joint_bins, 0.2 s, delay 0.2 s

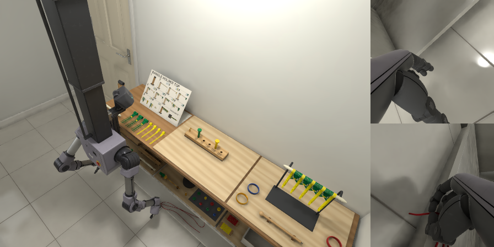R joints -23 14 71 80 -34 -152, 217 -294 62, 54 -19 -82, 14 98 -14, 0, tips 16 39 108, 21 53 109, 5 44 68, -12 41 60, -27 38 54. L joints -55 4 113 0 -44 0, 45 295 201, -39 5 -92, -92 4 39, 96, tips 15 12 123, 26 -105 124, 5 -106 125, -16 -106 122, -40 -102 103. Torso joints 9. Base. Camera -446 -991 2012, 58 43 -69, 65 -76 7

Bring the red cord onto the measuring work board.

116 129 149 98 122 189 1 128 128 128 128 128 128 128 128 128 128 128 128 128 128 128 128 128 128 128 128 128 255 128 128 128 128 128 128 128 128 128 128 128 128 128 128 128 128 128 128 128
